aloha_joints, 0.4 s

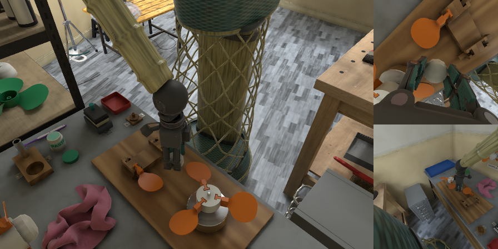R joints 106 -5 44 93 -71 -44 -27, 646 182 120, 0 0 -100, -94 -35 0, 50. Torso joints 830. Base. Camera 1075 487 775, -61 -37 -70, -50 86 -1
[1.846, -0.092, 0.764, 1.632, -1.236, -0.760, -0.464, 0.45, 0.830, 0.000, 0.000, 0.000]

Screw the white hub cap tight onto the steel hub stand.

[1.829, -0.059, 0.883, 1.597, -1.252, -0.889, -1.048, 0.36, 0.830, 0.000, 0.000, 0.000]
